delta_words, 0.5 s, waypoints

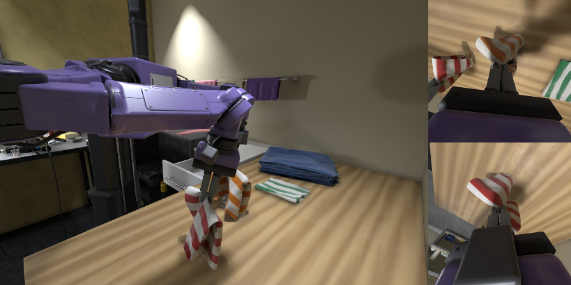R -17 242 410, -24 97 1, 97 24 -7, 8. L 50 240 617, -18 97 -16, 72 24 65, 8. Base. Camera 1230, 0 26 97, 100 -1 0

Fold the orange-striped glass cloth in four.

R right 0 close 2 L left 57 away 5 ccw 2 close 2 B500500500
